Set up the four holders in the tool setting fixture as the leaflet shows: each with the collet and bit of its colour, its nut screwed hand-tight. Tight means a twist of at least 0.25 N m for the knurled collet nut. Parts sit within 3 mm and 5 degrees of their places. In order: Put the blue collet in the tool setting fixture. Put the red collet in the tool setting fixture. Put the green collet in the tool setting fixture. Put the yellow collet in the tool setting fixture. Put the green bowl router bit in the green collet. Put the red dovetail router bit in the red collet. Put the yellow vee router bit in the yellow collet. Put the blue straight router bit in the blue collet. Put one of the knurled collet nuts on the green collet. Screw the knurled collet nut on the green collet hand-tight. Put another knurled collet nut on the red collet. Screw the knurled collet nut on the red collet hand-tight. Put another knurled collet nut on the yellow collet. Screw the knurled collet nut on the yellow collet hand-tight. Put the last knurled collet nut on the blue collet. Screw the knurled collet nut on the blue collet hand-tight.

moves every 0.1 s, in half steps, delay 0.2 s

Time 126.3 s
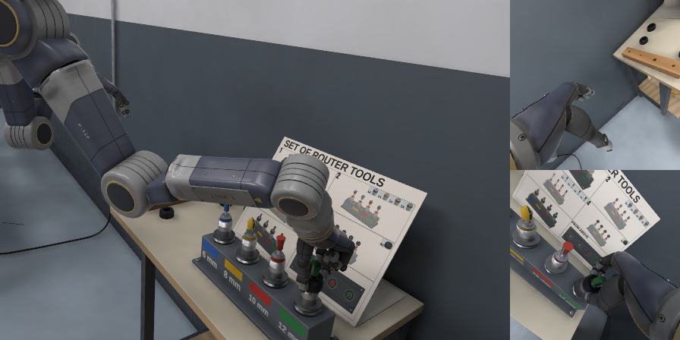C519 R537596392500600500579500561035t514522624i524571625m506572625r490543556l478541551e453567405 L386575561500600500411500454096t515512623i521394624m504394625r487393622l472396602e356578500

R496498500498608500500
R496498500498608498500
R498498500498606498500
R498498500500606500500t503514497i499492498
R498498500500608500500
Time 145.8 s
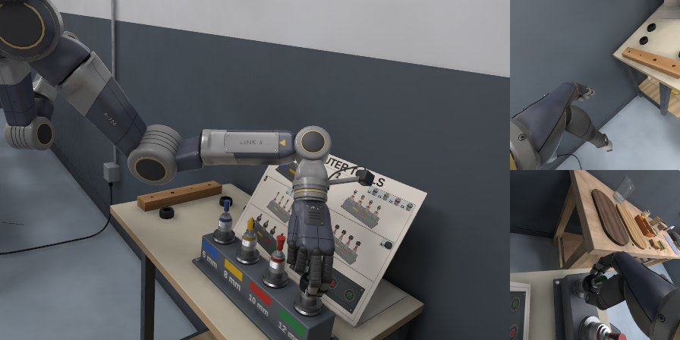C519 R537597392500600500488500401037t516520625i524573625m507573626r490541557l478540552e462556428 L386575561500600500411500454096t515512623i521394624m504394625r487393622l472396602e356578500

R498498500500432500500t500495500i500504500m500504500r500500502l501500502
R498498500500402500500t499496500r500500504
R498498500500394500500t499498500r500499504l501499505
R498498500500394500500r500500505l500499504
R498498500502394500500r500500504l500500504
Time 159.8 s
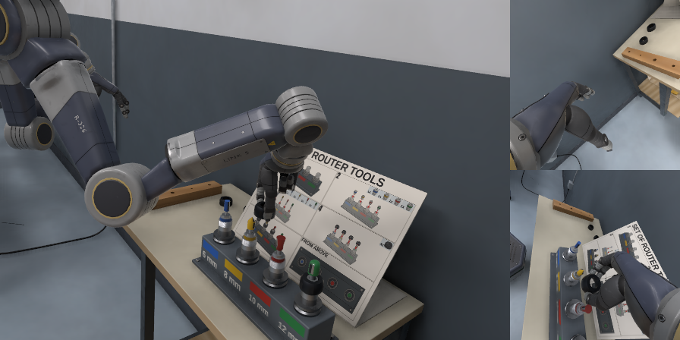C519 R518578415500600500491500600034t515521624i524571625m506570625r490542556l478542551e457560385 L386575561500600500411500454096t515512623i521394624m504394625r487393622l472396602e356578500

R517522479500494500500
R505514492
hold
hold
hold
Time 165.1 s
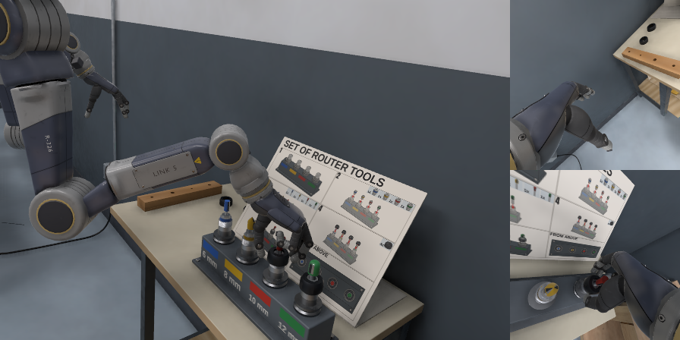C519 R523596410499600499597501526047t515515624i523578625m506578625r490540566l478539559e430576396 L386575561500600500411500454096t515512623i521394624m504394625r487393622l472396602e356578500

R498498498502392500500
R498498498502390500500t500502500i500498500m500498500
R498498498502390502500t500505500i500495500m500495500
R498496498500394502500
R498496498500428500500t500504500i500495500m500495500
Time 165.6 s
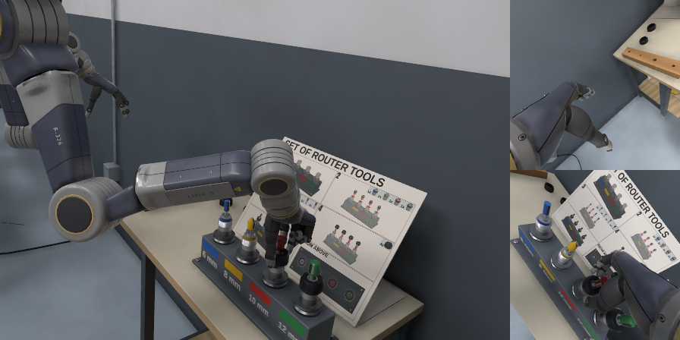C519 R523596410501600499528500596045t515516624i523577625m506577625r490540566l478539559e449566385 L386575561500600500411500454096t515512623i521394624m504394625r487393622l472396602e356578500

R498496500502472500500t500499500i500496500m500495500
Ri500495500m500495500
Ri500501500m500495500
R498498498500504500500t500503500i500499500m500499500l501500500
R498498498498538500500t500510499i500497499m500498499r500500498l501500499
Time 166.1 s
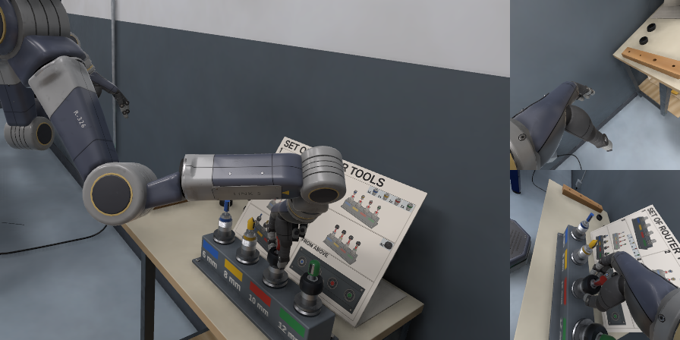C519 R523596410500600500485500599038t515517624i524570625m506570625r490540566l478539559e457560384 L386575561500600500411500454096t515512623i521394624m504394625r487393622l472396602e356578500

R498500498498580500500t501512498i500495499m500497498r500500497l501500497e436548508
R496500500500602500500m500495498
R496498500500608500500t502511498i499495499m500494498r500500497l501500497
R496498500500610500500t503512498i499494499m500493498r500500497
R496498502500610500500t503513498i499493499l500501498
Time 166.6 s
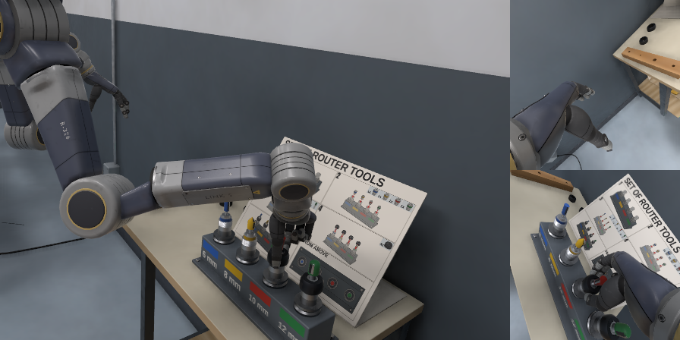C519 R523596410500600499535501594036t514519624i524570625m506570625r490540564l479539557e445568386 L386575561500600500411500454096t515512623i521394624m504394625r487393622l472396602e356578500

R496498502500608500500t504513498r500500497l500500498
R496500502498608498500m499492498l500500498
R496500502498606500500r500501497l500501498
R496498502498604500500
R496500504498604500500
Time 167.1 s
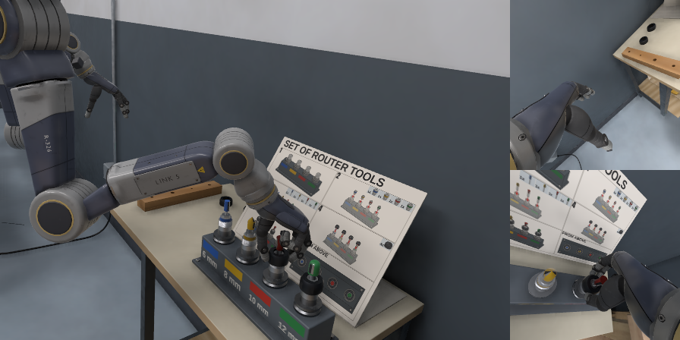C519 R523596409500600500600500508035t514520624i524570626m506571625r490540559l479540553e427577399 L386575561500600500411500454096t515512623i521394624m504394625r487393622l472396602e356578500

R496500504498606500500t503512498m500492497r500501498l500501499e553488510
R498500504498608500500
R498500502498610502500t503511498i499493498
R498498504500610502500t501505499i500497499m500497499r500500501
R498498504500608502500t499500500i500501500m500501500l500499501
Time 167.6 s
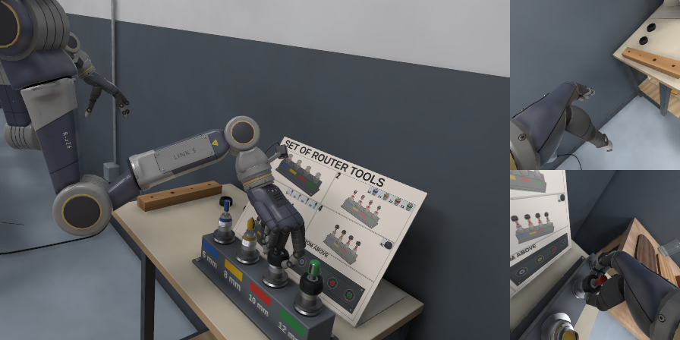C519 R523596409501600500560500420035t515520624i524570626m506570625r490542556l478542551e441574404 L386575561500600500411500454096t515512623i521394624m504394625r487393622l472396602e356578500

R498498504498576502500t500499500i500502500m500502500
R496498504498532502500t500497500i500503500m500503500
R494498502500474502500t501496500i500504500m500503500
R496498500500422502500i500506500m500504500r500500502l501500502
R496498498500398500500r500500504l501499504e429536455
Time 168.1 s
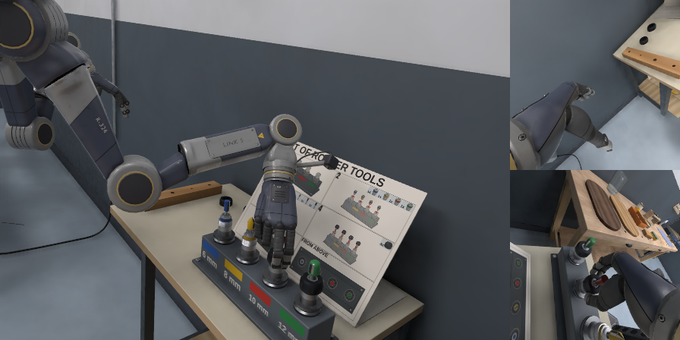C519 R523596410500600500501500400041t514518624i524574625m506575626r490542558l478541552e451569410 L386575561500600500411500454096t515512623i521394624m504394625r487393622l472396602e356578500

R498498500500392500500i500502500r500499503l500499503
R498500500500390500500r500500502
R498500500500390500500r500500502l500500502
R498498500502394500500r500500502
R500498500502396498500r500500502
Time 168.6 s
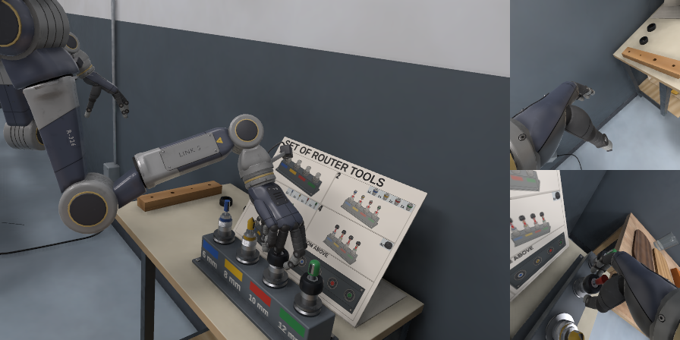C519 R523596410499600500583501445047t515516624i524578625m506578626r490541561l478540556e431577401 L386575561500600500411500454096t515512623i521394624m504394625r487393622l472396602e356578500

R500500498502396498500r500500502l501500502
R500500496500394500500r500500502
R500500498502392500500e543484457
R500498498502390500500r500499501l500499501
R498498496502390500500r500499501
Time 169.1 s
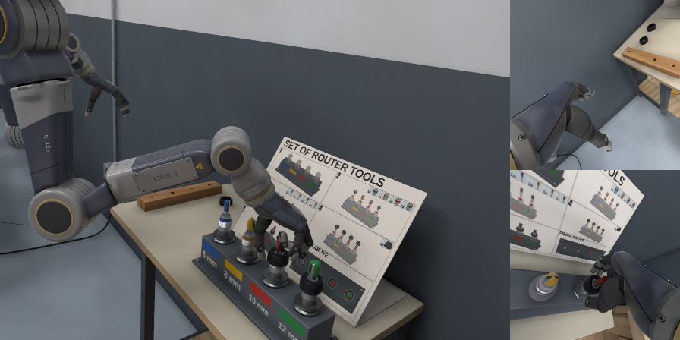C519 R523596410500600499591501541047t515516624i524578625m506578626r490541565l479540559e432576394 L386575561500600500411500454096t515512623i521394624m504394625r487393622l472396602e356578500

R498498498502390502500i500499500m500499500
R498498500502392502500t500505500i500495500m500494500
R498496500502392502500
R498496498500420502500i500495500m500494500
R498496498500466500500t500498500i500495500m500494500
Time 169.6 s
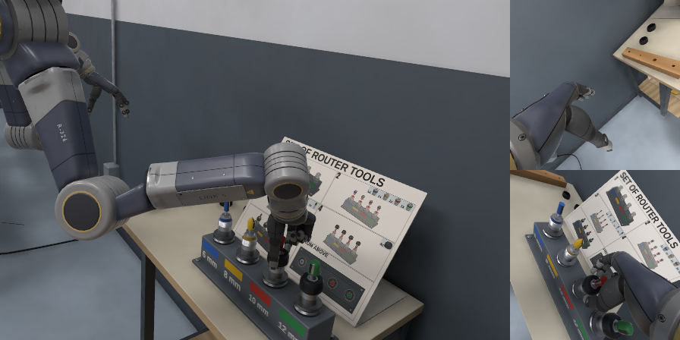C519 R523596410500600500512500599042t515517624i524575625m506575626r490540566l479539560e453563383 L386575561500600500411500454096t515512623i521394624m504394625r487393622l472396602e356578500

R496498500500522500500i500495500m500494500
R496498500500572500500i500494500m500500499
R496498498500600500500t500505500i499498500m500498499
R498498498500608498500t500511499i499497499m500495498r500500498l501501498
R500498498500608498500t501516498i499495498m500492498r500500497
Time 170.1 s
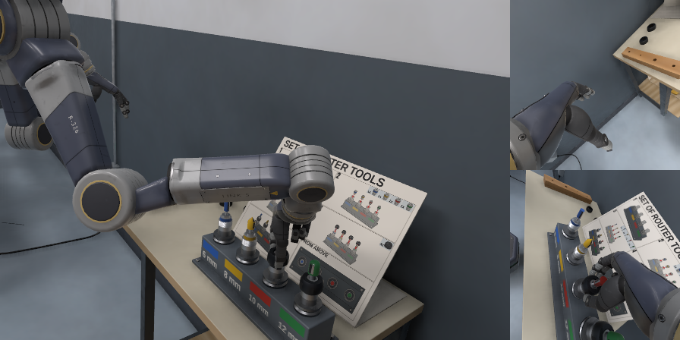C519 R523596410500600500521500598038t515516624i525569626m506570626r490540566l479539560e446568386 L386575561500600500411500454096t515512623i521394624m504394625r487393622l472396602e356578500

R500500498500608500500i499494498m500492497r500500497l501500497
R498500500500608500500t501514497i499492498m500490497r500500497l500500497
R498500500500608500500r500500497e454516531
R498500498500608500500r500500497l500500498
R496498500498606500500m499489497r500500497l501501498
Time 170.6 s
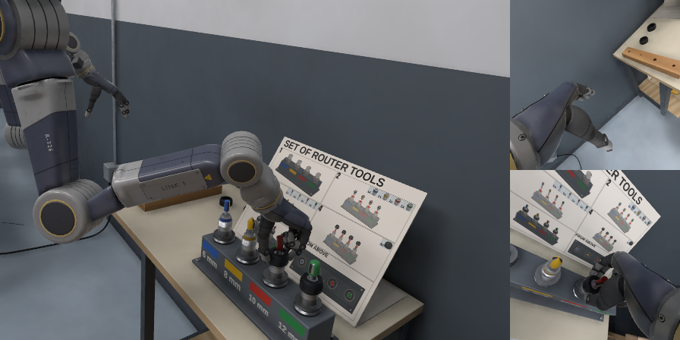C519 R523596410500600500595500532034t515521624i524569625m507571625r490540562l479539556e428577397 L386575561500600500411500454096t515512623i521394624m504394625r487393622l472396602e356578500

R496500500498604500500
R496500500500606500500r500501497l500501498
R496498500500610502500
R496500500500610502500
R496500500498610502500t501507499i499496499m500494498e588462530
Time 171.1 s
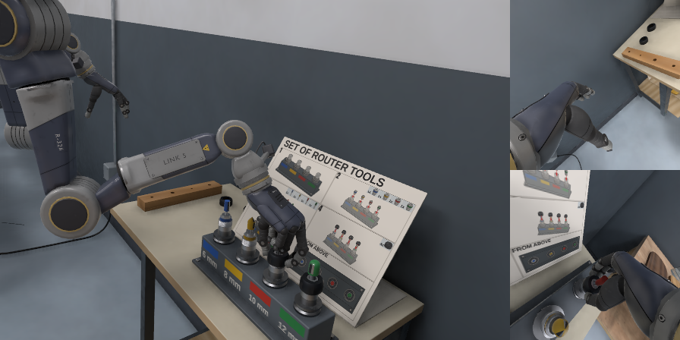C519 R524596410501600501578500437034t515521624i524569625m506571626r491541558l479541553e436575403 L386575561500600500411500454096t515512623i521394624m504394625r487393622l472396602e356578500

R494498502498610502500t500501500i500501500m500501500r500500501l500500501
R494498502500584502500t500499500i500502500m500502500
R496498504500540502500t500497500i500503500m500503500
R496498500500486502500t500496500i500503500m500502500
R496498500500432502500t500496500i500506500m500505499r500500502l500500501
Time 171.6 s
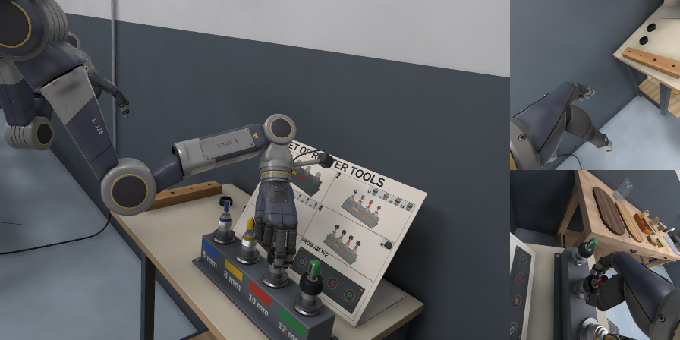C519 R523596410501600500503500400037t515520624i524571625m506573626r491541558l478541553e452568410 L386575561500600500411500454096t515512623i521394624m504394625r487393622l472396602e356578500

R496498498500400502500t500498500r500500503l500500502
R496498500500392500500i499503500m500502500r500500504
R498500500502392500500r499500504l500500502
R498500500502392500500m500499500
R500498500500392500500r500500502l500500502e446514478
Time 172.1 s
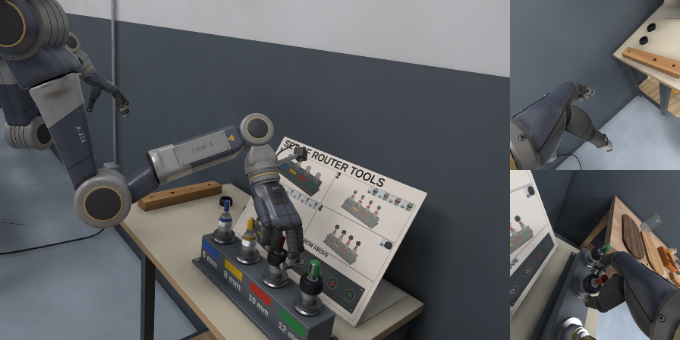C519 R523596410500600500567500426047t515516624i524578625m506579626r491541562l478541555e435576402 L386575561500600500411500454096t515512623i521394624m504394625r487393622l472396602e356578500

R500498498500394498500r500500502
R498500498502396498500r500500502l500500502
R498500498502394500500
R500498498502392500500
R500498498502392500500l501499501
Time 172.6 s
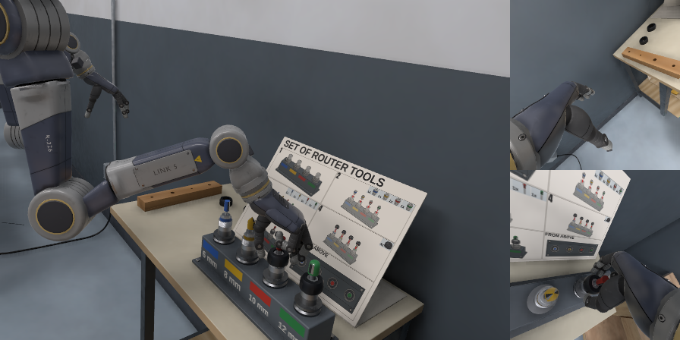C519 R523596410500600499598501517047t515516624i523578625m506578625r490541565l478541558e429577397 L386575561500600500411500454096t515512623i521394624m504394625r487393622l472396602e356578500

R500498498502392500500e569466447
R500498498502390502500
R498498496502390502500t500505500i500495500m500495500l500499501
R498496498502392502500
R498496500502412500500i500495500m500495500
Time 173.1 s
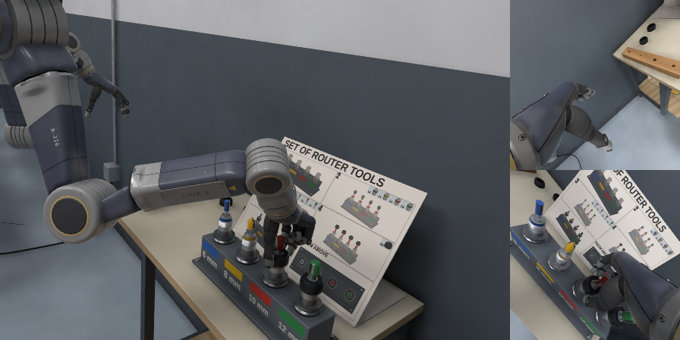C519 R523597410500600499536501593047t515516624i523578625m506578625r490541566l479540559e447567385 L386575561500600500411500454096t515512623i521394624m504394625r487393622l472396602e356578500

R498496500502456500500t500499500i500495500m500495500
Ri500495500m500495500
Ri500498500m500495500
R498496498500500500500t500506499m500499499l501500499
R498498498t500512498i500497499m500497498r500500497l501501498
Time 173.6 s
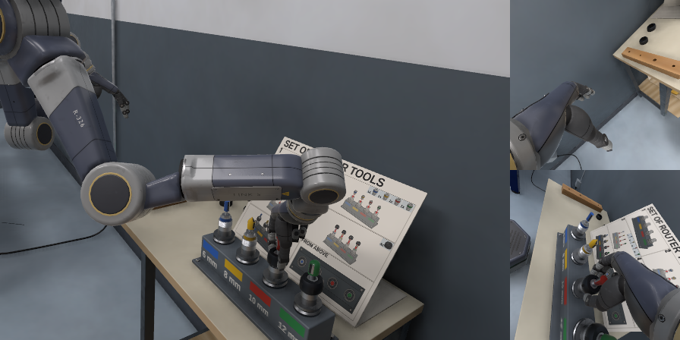C519 R523596410500600500486500599038t516517624i523570626m506570626r490541566l478539560e457560383 L386575561500600500411500454096t515512623i521394624m504394625r487393622l472396602e356578500

Rt501516497i499494498m500495497l501500497
Ri499493498m500494498r500500497l501500497
R498496500500504500500t500514498i499492499m500492498r500500497
R498498500500540500500r500500497l500500498
R498498500498584500500r500500497l500500498
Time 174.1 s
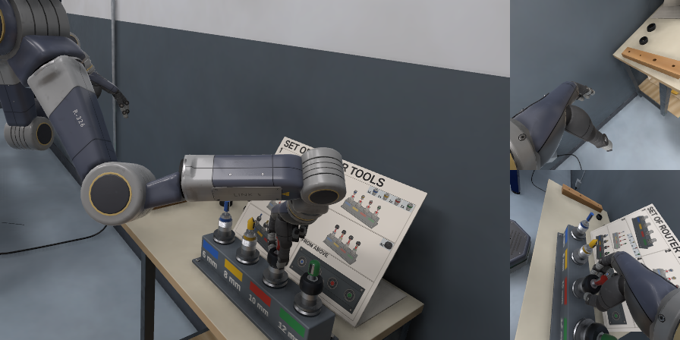C519 R523596410500600500486500599035t516520624i523570625m506570625r490540563l479539556e456560382 L386575561500600500411500454096t515512623i521394624m504394625r487393622l472396602e356578500

R496498500498606498500t501515497i499493498r500500497l500500498
R496498500500608498500
R498500500500608500500t503515497r500501497l500501498
R498500500500608500500
R496498502500608500500
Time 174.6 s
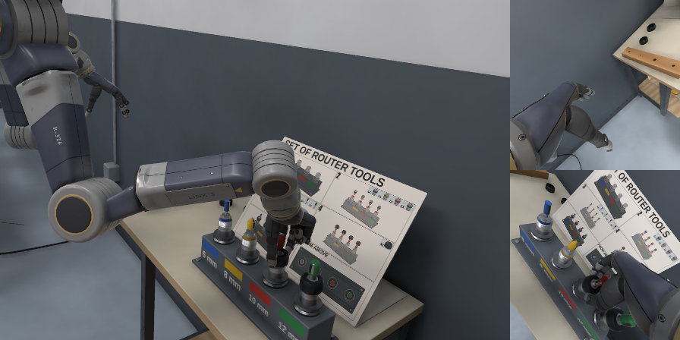C519 R523596410500600500564500577035t514520624i524569625m506570625r490540559l479539553e436574391 L386575561500600500411500454096t515512623i521394624m504394625r487393622l472396602e356578500

R496500502500608500500r500501499l500501499
R496500502498606500500e481506521
R496498502498604500500
R496500502498606500500r499501499l500501499
R496500502498608500500
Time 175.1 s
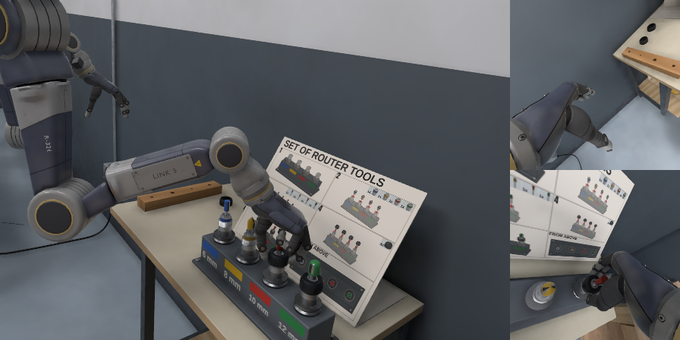C519 R523596409500600500599500486035t515521624i524570625m506571626r490542556l478541551e428577399 L386575561500600500411500454096t515512623i521394624m504394625r487393622l472396602e356578500

R496498502498608500500
R498498504500608502500t503512498i499493499m500493498
R498498504500610502500t501505499i500497499m500497499e592460532
R498498504498606502500t500499500i500501500m500501500
R498498504498572502500t500498500i500502500m500502500
